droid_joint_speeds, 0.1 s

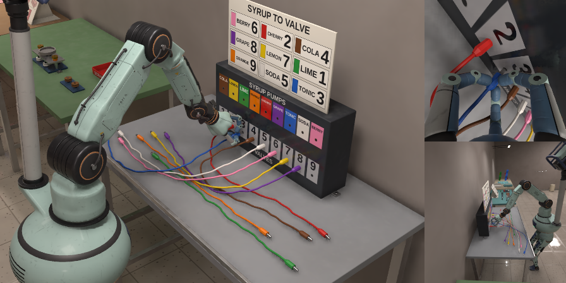R joints -14 39 106 40 -19 32, 638 117 70, 70 -2 -71, 34 -87 35, 14, tips 0 -15 132, 12 7 132, -13 8 133. Torso joints 305. Base. Camera -477 -1204 1101, 52 68 -52, 79 -61 0

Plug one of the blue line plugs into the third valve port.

[0.01, 0.03, -0.04, 0.00, 0.02, -0.01, 1.00, 0.000, 0.000, 0.000, 0.000, 0.000, 0.000, 0.000, 0.000, 0.000, 0.000, 0.000, 0.000, 0.00]
